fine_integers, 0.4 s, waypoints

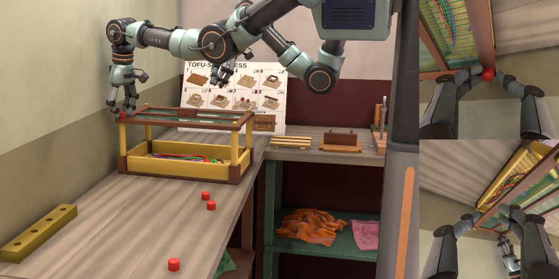R 479 -201 1051, 32 28 -91, -66 75 -1, 32, tips 0 -25 146, 12 24 147, -12 24 147. L 673 67 986, 13 -10 -99, 13 99 -8, 23, tips 0 20 144, 12 -19 146, -12 -21 146. Base. Camera -70 1298 1278, 35 -90 -26, -93 -36 0
47928,-20114,105070,-9675,25463,2049,3162,0,-2474,14578,1152,2373,14672,-1151,2423,14699,67267,6713,98615,1834,29937,-1331,2284,0,2012,14353,1151,-1907,14567,-1152,-2057,14614,0,0,0

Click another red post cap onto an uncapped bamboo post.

47245,-20208,105170,-10556,25039,2207,3183,0,-2563,14530,1152,2379,14666,-1152,2469,14689,66753,7801,102270,1849,29887,-1322,3210,0,2495,14453,1152,-2511,14641,-1152,-2473,14626,-44,-22,-1
